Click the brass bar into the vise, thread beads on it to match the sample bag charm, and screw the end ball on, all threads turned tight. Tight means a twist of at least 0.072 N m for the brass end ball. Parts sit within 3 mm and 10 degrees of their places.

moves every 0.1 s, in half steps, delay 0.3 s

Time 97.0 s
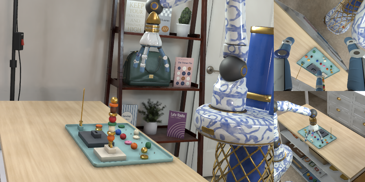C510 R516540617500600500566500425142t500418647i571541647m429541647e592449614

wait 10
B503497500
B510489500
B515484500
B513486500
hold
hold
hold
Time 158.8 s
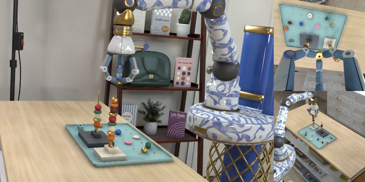C510 R487544531500600500501500400019t500482633i515509633m485508633e562474565

R476518519e486514498
R492512506501502502500
hold
R500500500
hold
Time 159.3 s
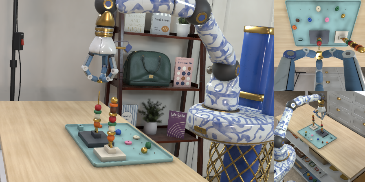C510 R474547540500600499489500401019t500482633i515509633m485508633e551480567

hold
hold
R499514498
R501528497
R500534500m510494492
R500530500
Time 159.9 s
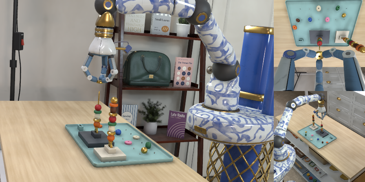C510 R474547541500600500489500401019t500482633i515509633m485508633e551481567

R500526500
R500524500
R500536500
R502550499
R500544500
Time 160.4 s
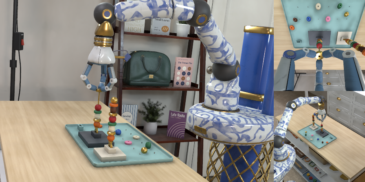C510 R474555540500600500489500401019t500482633i515508633m485508633e551482565

R500528500
R500512500
hold
hold
hold
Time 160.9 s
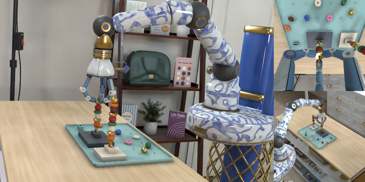C510 R474565540500600500488500401019t500482633i515508633m485508633e550484564

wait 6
Rt500505497i495497497m506496496
R500494500t500501500i499499500m501499500
R500482500t500499500i501500500m499500500
R500466500500498500500t500498500i502501500m498501500
R501438502500496500500t500497500
R502420508500494500500t500495500i504503500m496503500e509478513
R511452539500492500500e520468517
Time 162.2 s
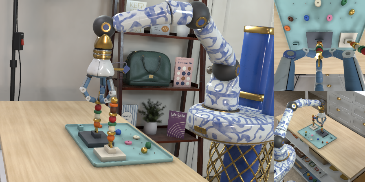C510 R474564540500600500489500401019t500482633i515508633m485508633e550484564

R520500571500490500500i503502500
R525534588499488498500
R525552590501486497500
R525562588502486499500
R525568586502486499500
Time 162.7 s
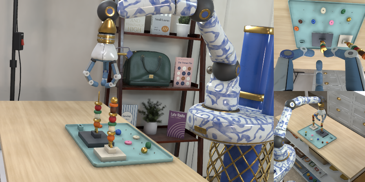C510 R476552548499600500495499400029t500477633i519511633m481511633e554476569

R524574578500488500500e494494514
R518580567501488502500
R513582547503490501500
R509578531502492499500
R503560514
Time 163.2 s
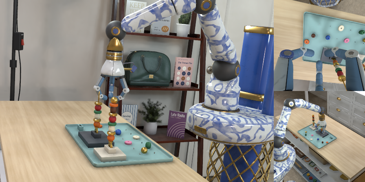C510 R483570571500600499508499400030t500476633i520511633m480511633e555470576

R501538506
R500516500
hold
hold
hold
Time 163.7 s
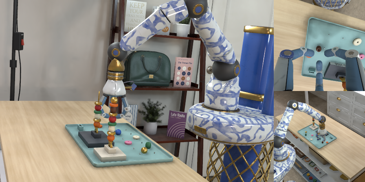C510 R485587579500600500513500401030t500476633i520511633m480511633e549475576

hold
R501512502
R499526503
R499536503e487520491
R498538501e486522489
R500530500
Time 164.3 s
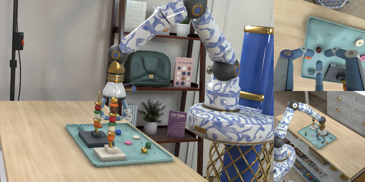C510 R485590579500600500513500401030t500476633i520511633m480511633e548475576

R500518500
hold
hold
R500500500
hold
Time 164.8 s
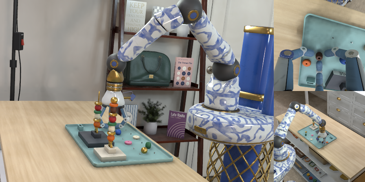C510 R484597579500600500513500401030t500476633i520511633m480511633e545480574

Rt500505500i497499500m503499500
Rt500507500i495498500m505497500
hold
Rt500505500i495497500m505497500
Rt500504500i496497500m505497500
Rt500504500i496497500m505497500
Rt500500499i499499499m501499499
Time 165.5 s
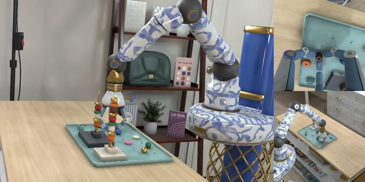C510 R484597579500600500513500401021t500482633i516510633m484509633e545480574

Rt500502497i496498497m504498496
Rt500505495i493496494m508496493
Rt500507495i491495493m510495493
R500498500t500506496m508495494
R500490500t500505497i492495495m508495495
